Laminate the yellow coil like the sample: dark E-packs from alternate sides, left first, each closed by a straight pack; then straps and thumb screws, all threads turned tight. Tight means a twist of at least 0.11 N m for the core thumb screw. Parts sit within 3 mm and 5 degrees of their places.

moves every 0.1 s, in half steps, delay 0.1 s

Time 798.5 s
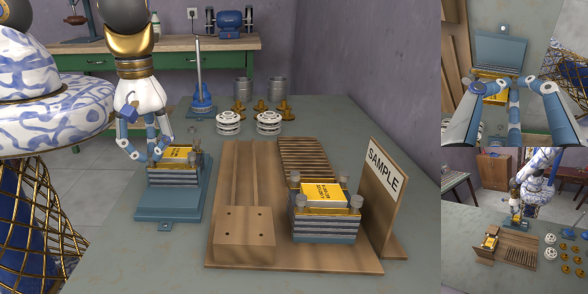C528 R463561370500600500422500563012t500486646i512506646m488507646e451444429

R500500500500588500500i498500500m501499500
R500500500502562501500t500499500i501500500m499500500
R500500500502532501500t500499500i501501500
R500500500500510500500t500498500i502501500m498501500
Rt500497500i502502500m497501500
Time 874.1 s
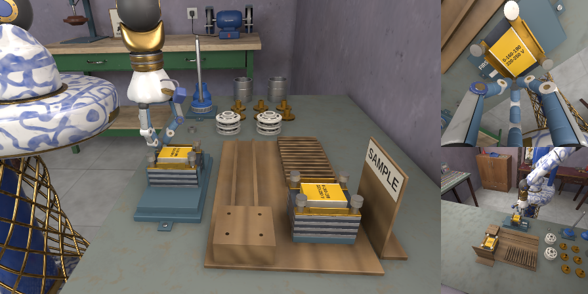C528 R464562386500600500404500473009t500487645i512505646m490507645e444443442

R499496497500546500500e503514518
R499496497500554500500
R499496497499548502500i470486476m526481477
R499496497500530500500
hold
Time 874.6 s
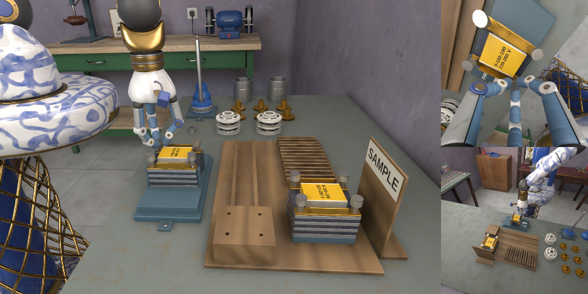C528 R464562386500600500401500511009t500487645i512505645m491507645e445446445

hold
R499496497500520500500m525480478
R499496497499538502500
R499496497499542502500
R499496497500538500500
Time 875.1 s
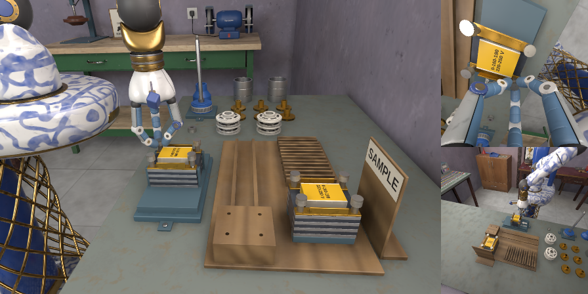C528 R464562386500600500405500530009t500487645i512505645m490507645e445447446

R498496496500524500500i469487476
R498496496500510500500
hold
Ri468488476m524479478
Rt501517490i476489484m520485485
R498492496500504500500t500506497i491497496m507494496
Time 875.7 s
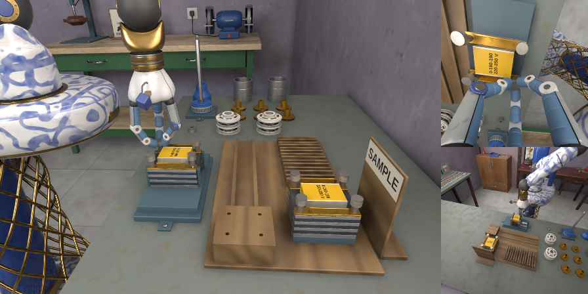C528 R464562386500600500410500543009t500487645i512505646m491508645e445448446

R498492496500506500500t500499500i501500500m499500500e497504508
R498492496500508500500t500499500i501501500m499500500e498504511
R499494497499504502500t500499499i501501499m499500499e499500506
R498498499499480502500t500498500i502501500m499500499e497494498
R500500500500454500500t500497500i503502500m499501499
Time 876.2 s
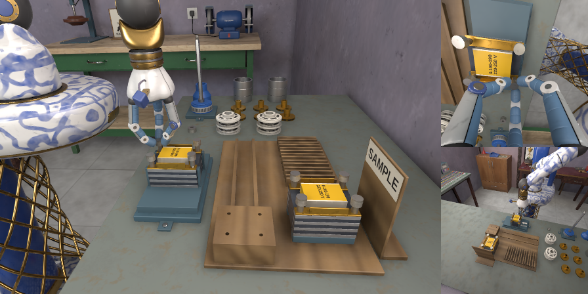C528 R464561385500600500410500544015t500485646i514506646m488510646e445449447

R500498500501424498500t500497500m499501499
R500498500498398499500t500499500e492474479
R500500500498386499500
R499500502500390500500t500499500i501501500m498500500
R500500500500410500500i501502501m497500501e493478474
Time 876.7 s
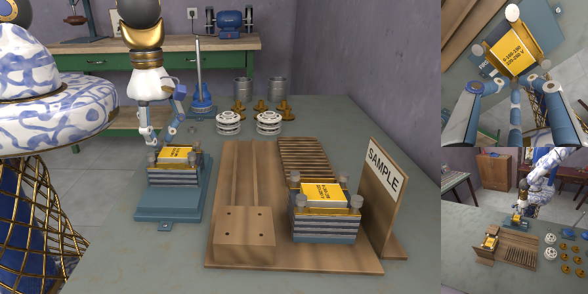C528 R464561385500600499412500453019t500482646i517508646m486510645e443441440

R500500500500438500500t500501501i498501501m499498501
R500500500500468500500t500503501i496499501m501497501
Ri495498500m503497501
R500502500t500505500i495497499m504498500
R500502500500502500500t500505500i495498500m504498500
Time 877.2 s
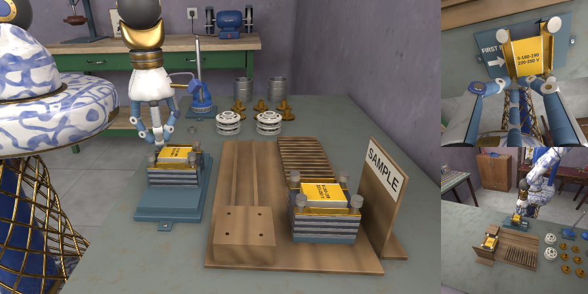C528 R464561385500600499429499429015t500484647i513507647m486508647e442439438

R500502500500504500500t500505498i493496497m506496497
Rt500513492i483490489m516490489
R498500499500504500500t500520487i474485480m525485481
R498500499500504500500t500522486i473484478m526485479
R500498500500504500500t500523485i471484476m528484477
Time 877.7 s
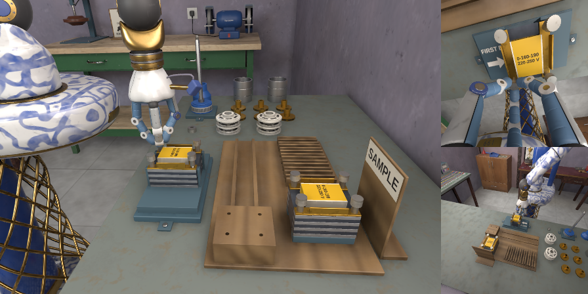C528 R464562385500600499427499432009t500487646i511506646m489506645e443440438

Rt500523485
hold
Ri470484476
R498498499500504500500
R498498499500526500500
R498498499500550500500e503514518
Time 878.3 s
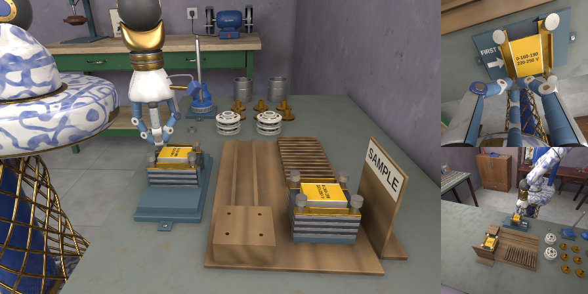C528 R464562386500600499421500439009t500487645i511505646m490507645e443440439

R498498499500560500500
R499498497500560500500i469486475m525481478
R499498497500538500500
R498498499500512500500i468490476m523478479
hold
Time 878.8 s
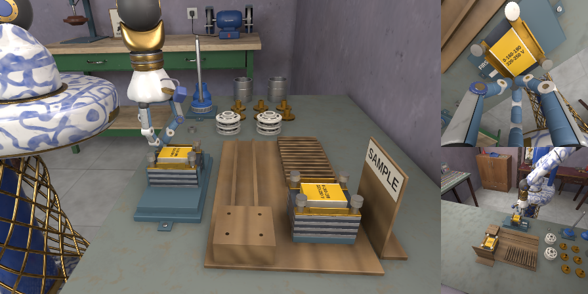C528 R464562386500600499404500473009t500487645i512502645m492510645e444443442

Ri467491476m522476478
R498496499500504500500
R498496499500524500500
R498498499500542500500i466492476m521475478e503514514
R499498497500552500500
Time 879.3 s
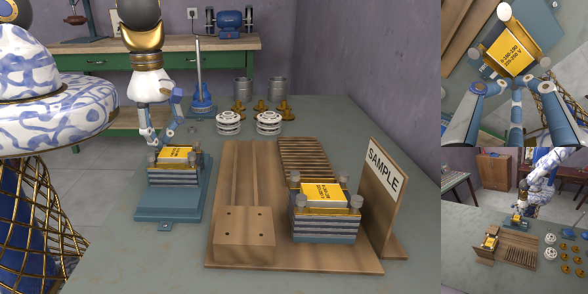C528 R464562386500600499401500485009t500487645i512502645m492510645e444444442

R499496497500550500500
R498496499500532500500t501523486i466493476m520473478
hold
Rt501523486i465494476m520472478
hold
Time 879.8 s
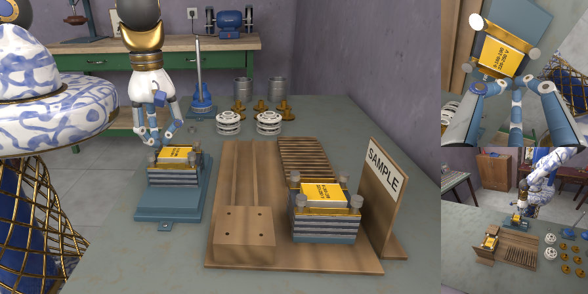C528 R464562386500600500401500513009t500487645i512502645m492510645e444446445

R498498499500504500500t501523485i465495475m520471477
R500498500500518500500
R500496500502534501500t501523485i466496476m520470476
R500496500502542501500t501523485e503514514
R500496500500540500500t501523486i467498477m520469476
R501496503498524499500t501523486i467499478m519468476
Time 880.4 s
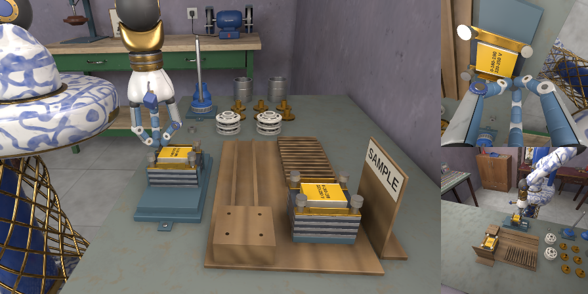C528 R464562385500600500406500534008t500488645i510501645m491510645e445448446

R501496503500508500500t501523486i467500478m519467476
Rt502523486
Rt502523486i466501478m518466475
Rt501518489i473498483m516473481
R502494501500502500500t500506497i491499496m507492496
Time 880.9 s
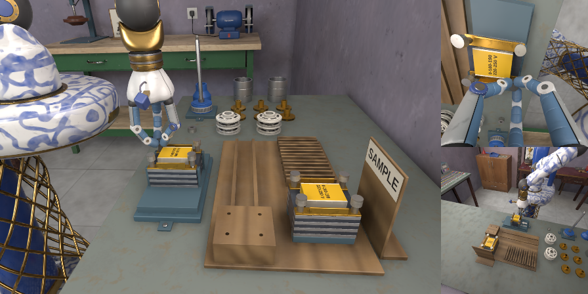C528 R464562385500600500410500544008t500488645i510501645m491510645e445449447

R502492501500506500500t500499500i501500500m500501500
R501492503500506500500t500499500i501501500m499500500
R499494502500500500500t500498500m498499500
R500498500500480500500t500498499i500502499m497500499
R500500500500456500500t500497499i501502499m496501499
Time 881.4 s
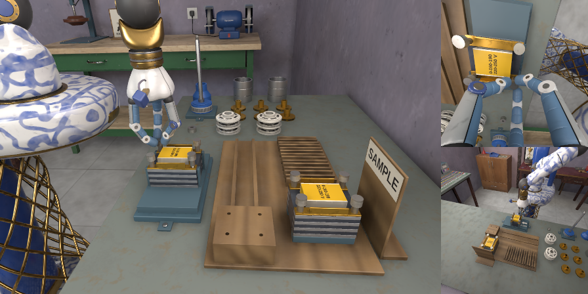C528 R464561385500600500410500544014t500484646i513502646m490512646e445448447

R500500500500422500500i502502499
R500500500500398500500t500499500i501502499m498501500e493476477
R500500500500386500500i501501500
R500498500499390497500t500500501i502503501m498499501e491472473
R500498500499412497500t500498501i502504501m497498501
